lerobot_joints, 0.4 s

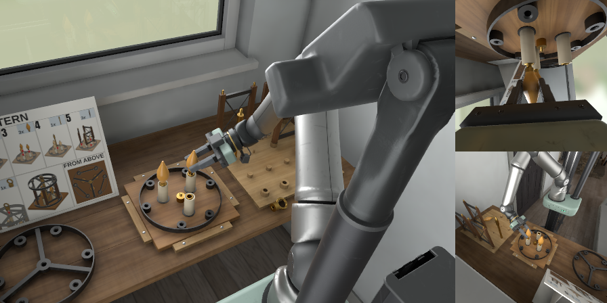R joints 30 50 9 103 61 68 30, 547 -4 887, 16 89 -44, -98 17 0, 33. Torso joints 520. Camera -203 416 1719, 60 -44 -67, -51 -85 10
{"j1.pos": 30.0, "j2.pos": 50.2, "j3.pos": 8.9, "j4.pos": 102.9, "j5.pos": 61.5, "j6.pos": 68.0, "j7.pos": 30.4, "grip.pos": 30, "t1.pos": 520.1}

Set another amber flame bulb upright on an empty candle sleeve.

{"j1.pos": 30.0, "j2.pos": 50.3, "j3.pos": 8.9, "j4.pos": 102.9, "j5.pos": 61.5, "j6.pos": 67.9, "j7.pos": 30.3, "grip.pos": 40, "t1.pos": 520.1}
